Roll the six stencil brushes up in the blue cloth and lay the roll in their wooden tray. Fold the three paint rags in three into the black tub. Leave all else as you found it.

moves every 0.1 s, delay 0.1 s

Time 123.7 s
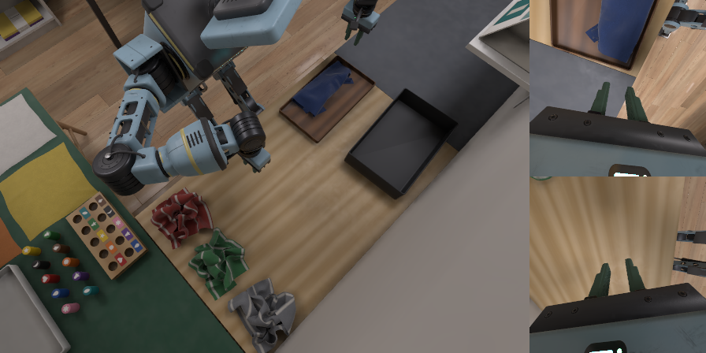C571 R491717335500600499426501567027e418670313 L580725458501600499421501561029e575689533

R528503525499485499500e534495505 L508500488498486499500
R527502524498485499500e533493507 L506501488499486500500
R527502524498485499500e533495508 L506501489499487500500
R526504524499485499500 L506501489498487499500
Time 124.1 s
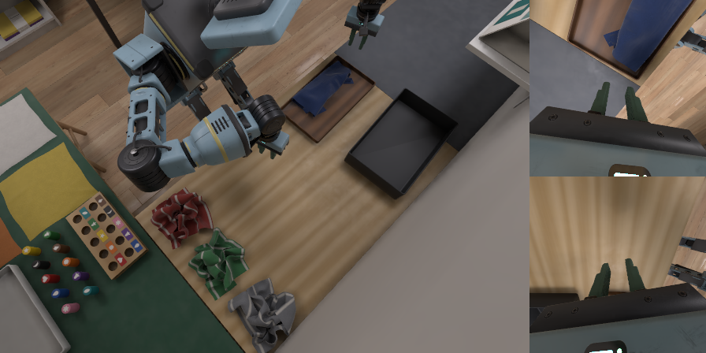C571 R504717345502600497412503548027e433668315 L584725453502600497410503544029e577688529

R525504523499485499500 L505501489498487499500
R525504523499485499500 L504501489498487499500
R525504523499485499500 L504501490498486499500
R524504522499485499500 L504501490499486499500
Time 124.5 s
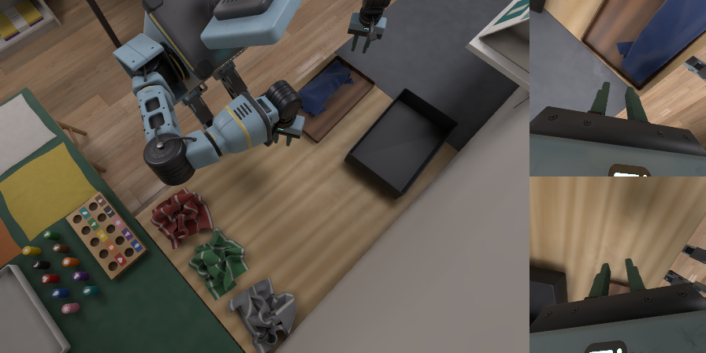C571 R515719355503600495404504526027e447668319 L586726448504600495403505525029e580687526

R523504522498485499500 L504501490499487499500
R522505522498486499500e526500514 L503501490498487500500
R522505522498486499500e525500515 L502502491498486500500
R521506521498486500500e524502515 L502503491498486500500
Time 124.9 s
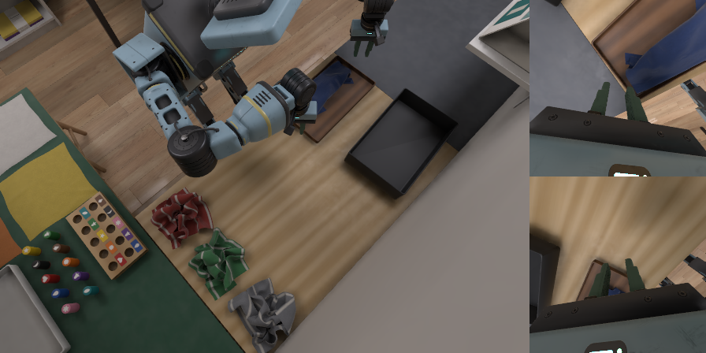C571 R525721365506600494400506504027e460668325 L588726444506600494400506504029e582687522

R521507521498487500500e524501517 L502503491498486500500
R520507521498487500500 L501504491497485500500
R519507522498487500500 L500505491497485500500
R519508522498487500500 L500505491497485500500
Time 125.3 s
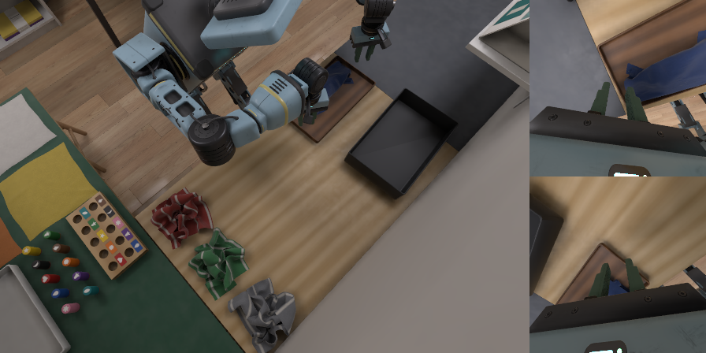C571 R535724374507599492402505483027e470669332 L588728440507599492402506481029e583687520

R518510521498487499500 L501506491497485500500
R518511521498487499500e509504509 L500507491498486501500e502497494
R517510521498487500500e519507519 L499507491498486501500
R517511521497487500500e519506521 L499508490497485500500
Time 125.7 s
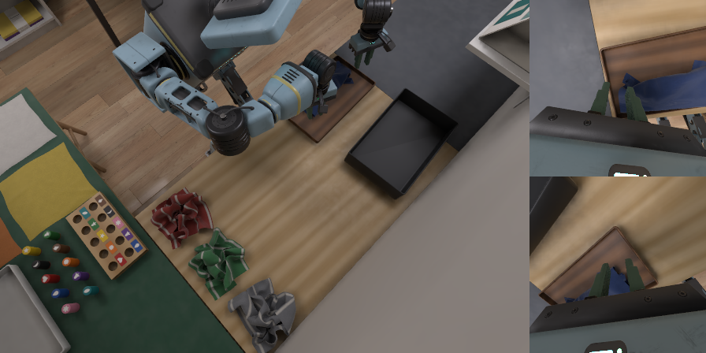C571 R543728383509599490407505463027e479671340 L588730436509599490409504459029e584686517

R516512521498487500500e518509520 L499509492497485500500
R516511520498487500500e515507519 L498508491497486500500
R514512519498488500500 L497509492498486500500e503499493
R511509516498490500500 L498507494499489500500
